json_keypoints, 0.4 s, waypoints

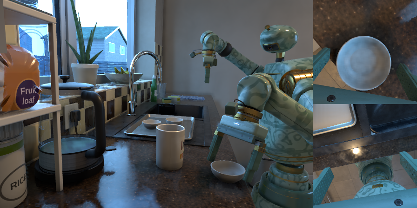R 447 3 218, 0 0 -100, 0 -100 0, 110. L 395 632 32, 28 24 -93, 64 -77 0, 110. Camera 475 1166 267, 20 -97 -16, -98 -21 3
{"right": {"points": [447.0, 3.2, 338.2, 446.9, 68.2, 218.2, 446.9, -61.8, 218.3]}, "left": {"points": [361.5, 602.9, 143.0, 437.1, 582.1, 31.3, 353.6, 681.7, 31.9]}}

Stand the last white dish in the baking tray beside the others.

{"right": {"points": [446.8, 2.9, 338.3, 446.8, 67.8, 218.3, 446.7, -62.2, 218.4]}, "left": {"points": [362.3, 603.2, 142.5, 425.3, 597.5, 31.1, 367.9, 666.8, 31.4]}}
